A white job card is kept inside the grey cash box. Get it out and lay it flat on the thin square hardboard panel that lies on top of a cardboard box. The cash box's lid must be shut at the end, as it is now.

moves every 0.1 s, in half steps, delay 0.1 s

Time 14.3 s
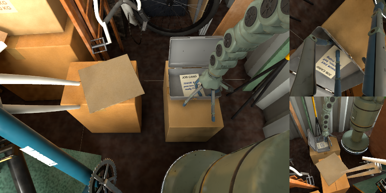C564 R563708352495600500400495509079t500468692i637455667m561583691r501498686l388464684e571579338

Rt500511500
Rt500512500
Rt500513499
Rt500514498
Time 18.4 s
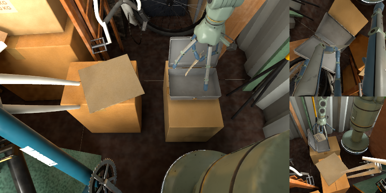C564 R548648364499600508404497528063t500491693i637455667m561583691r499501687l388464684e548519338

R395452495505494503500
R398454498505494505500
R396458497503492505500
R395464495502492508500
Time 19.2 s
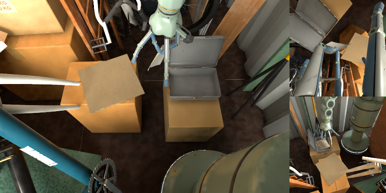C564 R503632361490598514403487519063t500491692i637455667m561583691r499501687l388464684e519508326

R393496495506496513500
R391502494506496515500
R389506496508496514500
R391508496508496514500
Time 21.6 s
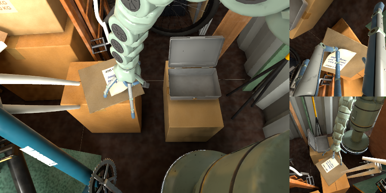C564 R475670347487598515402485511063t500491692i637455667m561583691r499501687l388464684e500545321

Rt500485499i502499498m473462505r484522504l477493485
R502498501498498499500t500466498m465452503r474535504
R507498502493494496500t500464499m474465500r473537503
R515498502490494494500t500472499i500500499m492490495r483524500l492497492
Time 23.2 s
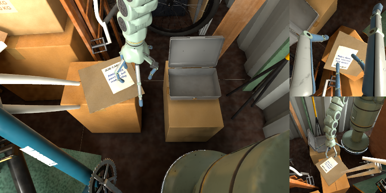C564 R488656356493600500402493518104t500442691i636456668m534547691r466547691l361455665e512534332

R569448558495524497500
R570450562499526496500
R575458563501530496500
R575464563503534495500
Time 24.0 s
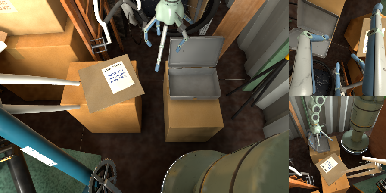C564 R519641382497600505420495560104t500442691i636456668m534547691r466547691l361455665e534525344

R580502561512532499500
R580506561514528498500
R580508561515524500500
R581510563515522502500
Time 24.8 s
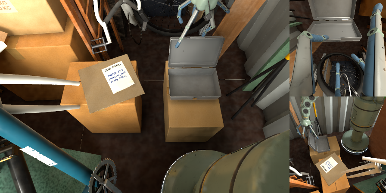C564 R551644408499597523444480581104t500442691i636456668m534547691r466547691l361455665e555533350

R501500502
hold
hold
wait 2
R498498501
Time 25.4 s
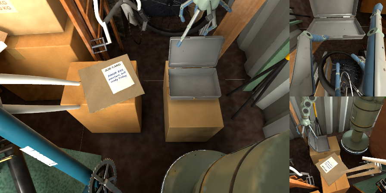C564 R552644408499597524444479580104t500442691i636456668m534547691r466547691l361455665e555533350

hold
hold
hold
R500534492
R499568482
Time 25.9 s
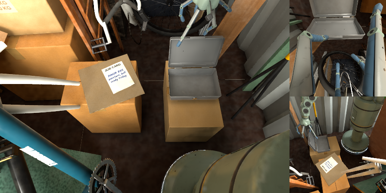C564 R551644409499597525444479580104t500442691i636456668m534547691r466547691l361455665e554535350

R498584476
R499574471500498500500
R495550456499488498500
R491518442497480497500
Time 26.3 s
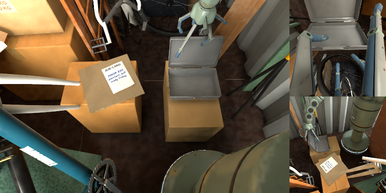C564 R551661403499597523443480580104t500442691i636456668m534547691r466547691l361455665e554544349

R489500426489480497500
R493496427485488500500
R501500427493504504500
R507508434502520506500
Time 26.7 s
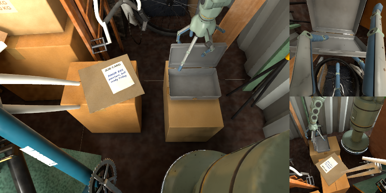C564 R550661388498598519435485574104t500442691i636456668m534547691r466547691l361455665e554538346

R512514443508530508500
R513514455511534510500
R513516462513534509500
R513520463512534507500
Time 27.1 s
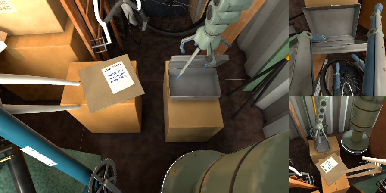C564 R552664377497597526454476585104t500441691i636456668m534547691r466547691l361455665e557538341

R516522465515534509500t500502500
R517528462517532508500
R512536453517530510500t500502500
R511544449521528509500t500502500e492564477
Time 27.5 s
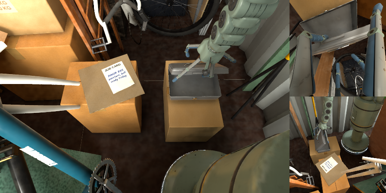C564 R555669370498593537477463590105t500441692i636456668m534547691r466547691l361455665e560545336

R509550448520522507500
R506556451518514506500t500502500
R502556460515508502500t500503500
R501550471511504501500
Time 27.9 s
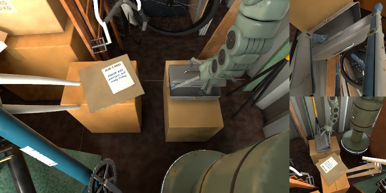C564 R557679361500587550492451587104t500441692i636456668m534547691r466547691l361455665e557562331

R501542479506502500500
R500536485504500501500
R499528490
R499522496504500499500
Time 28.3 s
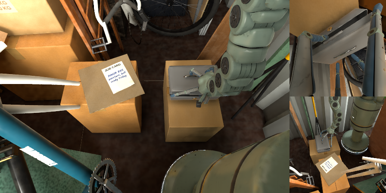C564 R557688357500584554493447584104t500441692i636456668m534547691r466547691l361455665e556572328

R499520498502500499500t500504499
R499518496
R501510487
R499506480
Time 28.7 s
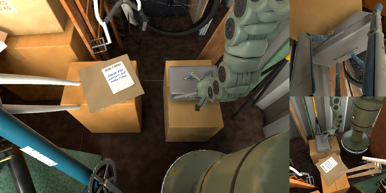C564 R557692356500584555493446584102t500444691i636456668m534547691r466547691l361455665e555576326

R500504484t500498500
Rt500497501
hold
hold
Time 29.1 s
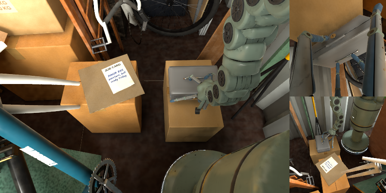C564 R557693353500584554493446584104t500442692i636456668m534547691r466547691l361455665e554577326

hold
hold
R501500498
hold
R502502499
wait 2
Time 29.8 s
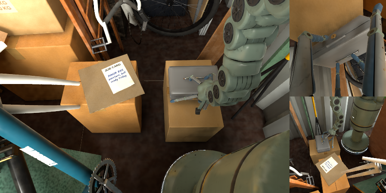C564 R558693353500584554493446584104t500442692i636456668m534547691r466547691l361455665e555577326

hold
R498474486494500500500
R500446475485500500500
R499420488484500500500
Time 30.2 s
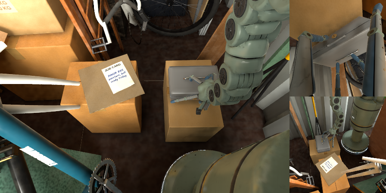C564 R558687350500586551493450586104t500442692i636456668m534547691r466547691l362455665e556570327

R500408500482500501500
R501400510482500501500
R500406508482500501500
R500440506
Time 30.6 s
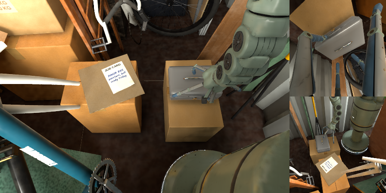C564 R557668350500592540493460592104t500442692i636456668m534547691r466547691l362455665e559545331

R501476502
R500496500498500501500
hold
hold
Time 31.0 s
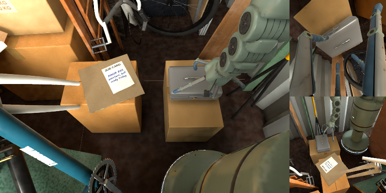C564 R558665350500593538493462592104t500442692i636456668m534547691r466547691l362455665e560541332

hold
R499500502
hold
hold
hold
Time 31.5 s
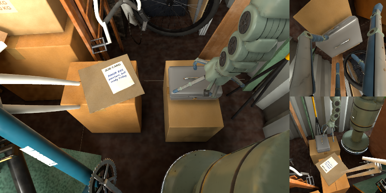C564 R557665350500593538493462592104t500442692i636456668m534547691r466547691l362455665e560541332

hold
hold
hold
hold
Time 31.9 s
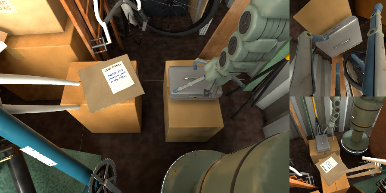C564 R557665350500593538493462592104t500442692i636456668m534547691r466547691l362455665e560541332

hold
hold
hold
hold
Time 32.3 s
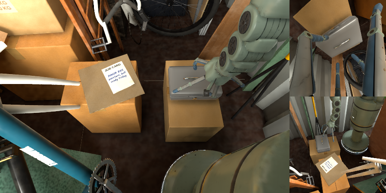C564 R557665350500593538493462592104t500442692i636456668m534547691r466547691l362455665e560541332

done
